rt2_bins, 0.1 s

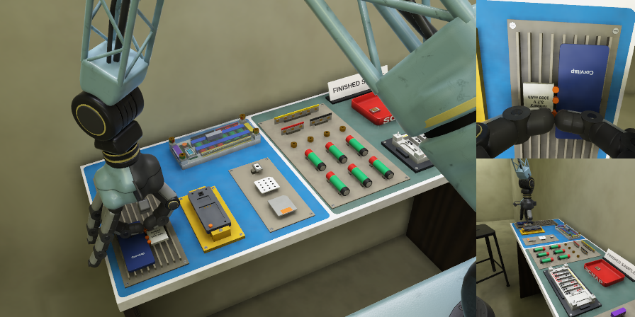R 627 247 26, 1 0 -100, 0 100 0, 0, tips 0 -14 158, 30 101 174, 0 9 160, -30 95 177. Base. Camera -24 287 670, 73 -28 -62, -40 -91 -7

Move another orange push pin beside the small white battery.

0 128 128 127 128 128 128 254 128 128 128 128 128 128 128 128 128 128 128 128 128 128 128
